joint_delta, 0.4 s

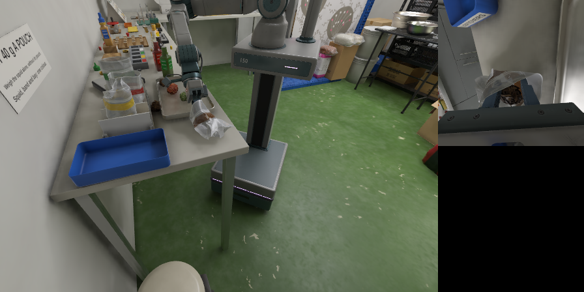R joints 85 92 69 121 79 -31 87, 526 -103 849, 52 43 -74, -57 -48 -67, 35. Torso joints 600. Base. Camera 1029 191 1236, -69 -30 -66, -40 92 0

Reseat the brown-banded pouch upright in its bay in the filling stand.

R487493503483567506426519 B500500500
